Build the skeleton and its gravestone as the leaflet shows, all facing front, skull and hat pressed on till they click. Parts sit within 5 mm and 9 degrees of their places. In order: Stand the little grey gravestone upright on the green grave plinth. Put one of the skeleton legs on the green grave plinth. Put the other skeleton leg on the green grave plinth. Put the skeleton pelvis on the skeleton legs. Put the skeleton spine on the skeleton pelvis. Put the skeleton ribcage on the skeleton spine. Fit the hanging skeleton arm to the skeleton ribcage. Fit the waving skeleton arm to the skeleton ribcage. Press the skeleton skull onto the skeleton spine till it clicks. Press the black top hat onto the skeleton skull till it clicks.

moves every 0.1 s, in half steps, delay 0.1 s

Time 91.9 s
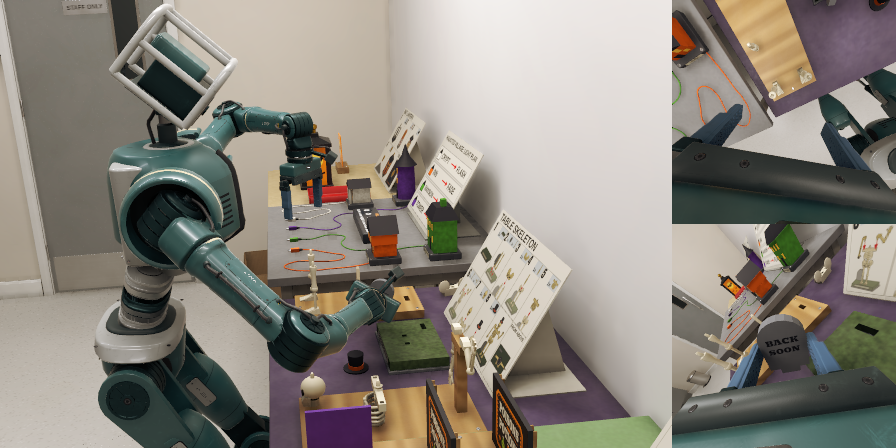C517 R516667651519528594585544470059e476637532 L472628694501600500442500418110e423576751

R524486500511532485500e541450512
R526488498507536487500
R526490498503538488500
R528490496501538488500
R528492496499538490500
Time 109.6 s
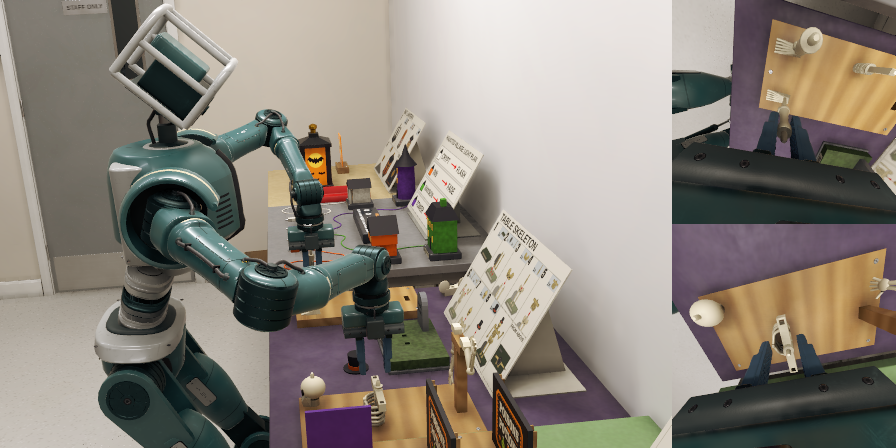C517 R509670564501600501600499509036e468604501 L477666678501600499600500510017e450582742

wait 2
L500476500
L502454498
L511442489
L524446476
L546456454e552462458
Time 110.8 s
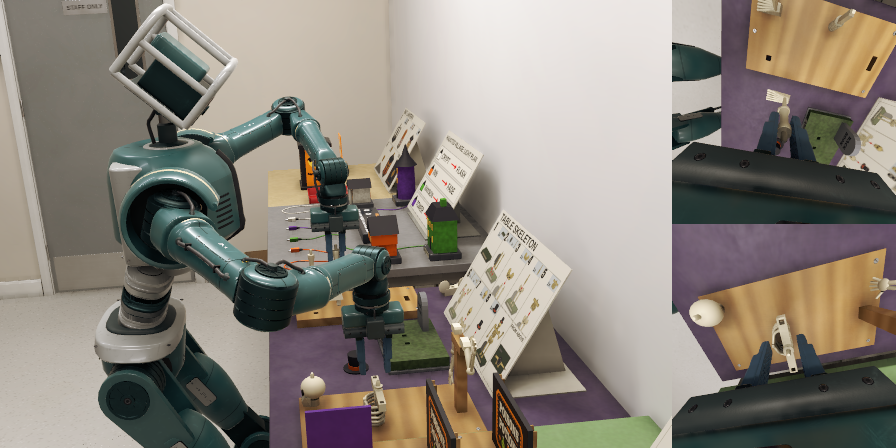C517 R509670564501600501600499509036e468604501 L494649660500600499600500510016e467572727

L583492421
L583494421e550504412
L583498423e544508409
L583502425
L576514430
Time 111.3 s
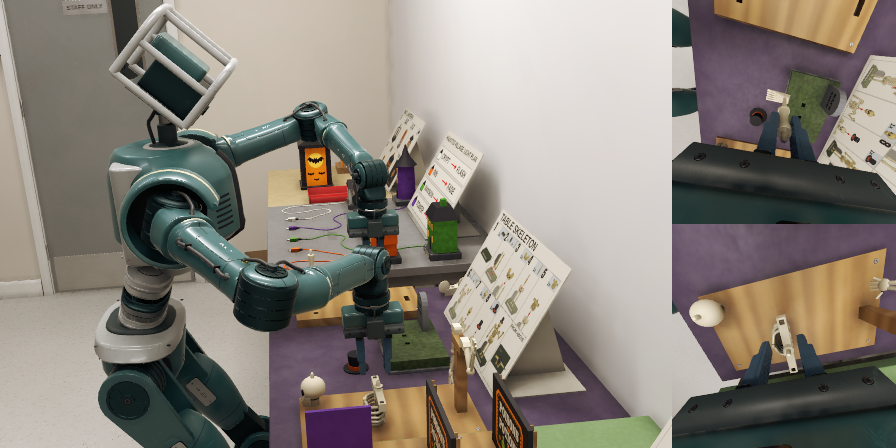C517 R509670564501600501600499509036e468604501 L515647639499600499600501510016e481574703

R500502500 L565526439
L544534460
L524534482
L510524497
L504512500500500500500
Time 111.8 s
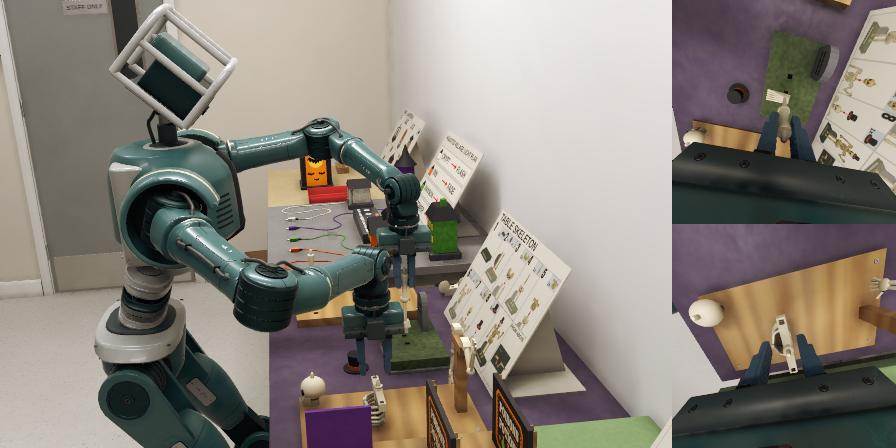C517 R509670564501600501600499509036e468604501 L529654625500600498600501510016e487581686

hold
hold
hold
L500510502
L500520502
L500524500500502500500
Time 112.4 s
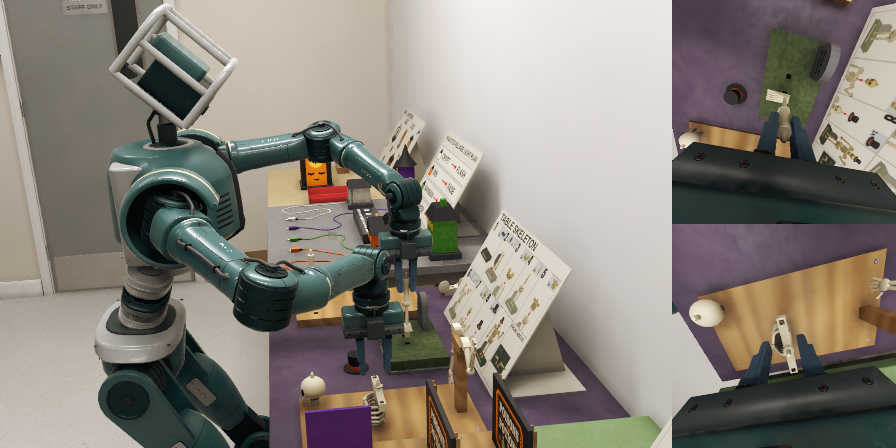C517 R509670564501600501600499509036e468604501 L529656625500600498600501510016e487583685

L500522500
L500524500
L500526500
L500520500
L500512500
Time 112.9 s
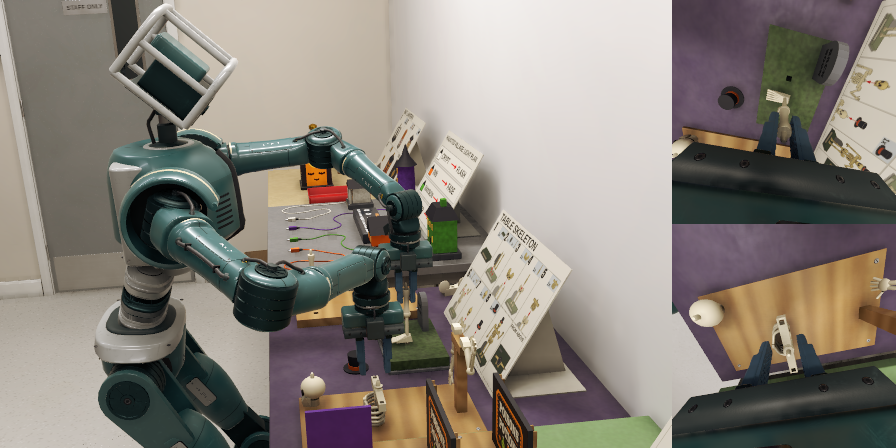C517 R509670564501600501600499509036e468604501 L529662625500600498600501509016e488586685

hold
hold
hold
L500504500500500500518
hold
hold
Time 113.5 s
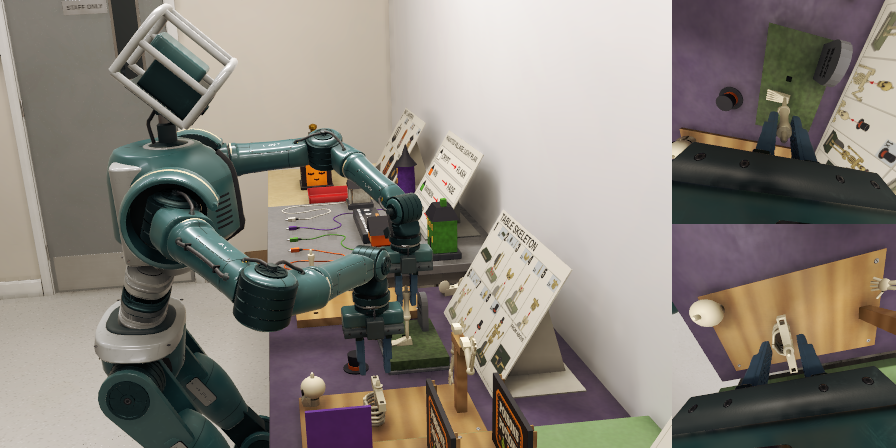C517 R509670564501600501600499509036e468604501 L530664625500600498600501509023e488587684

hold
hold
hold
L500472502
L500442502
L495428510
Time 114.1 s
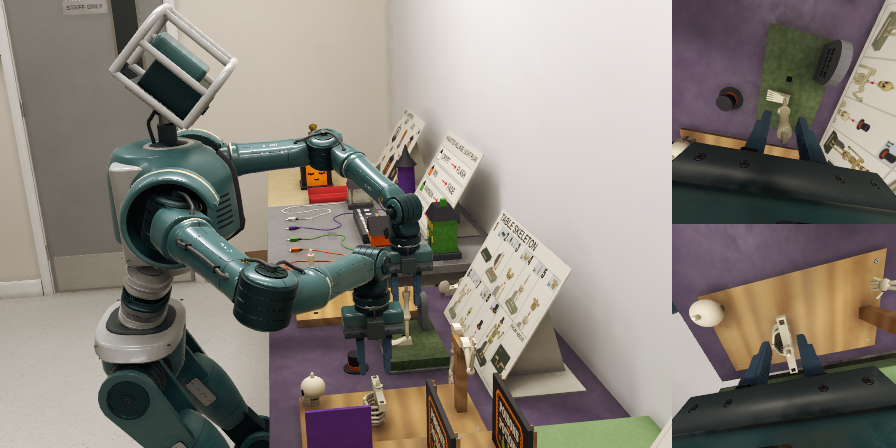C517 R509670564501600501600499509036e468604501 L529662625499600498600501509034e488586685

L486432521500500502503
L470444544
L454458566e473456578
L443476581
L437486585
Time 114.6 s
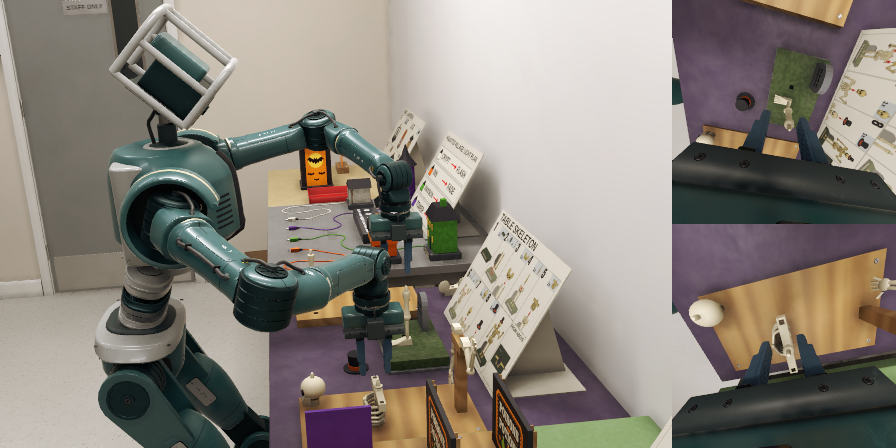C517 R509670564501600501600499509036e468604501 L524646634499600498600501509037e484575697

L435494585
L432496587502498500500
L432498587
L433498585
L433500585
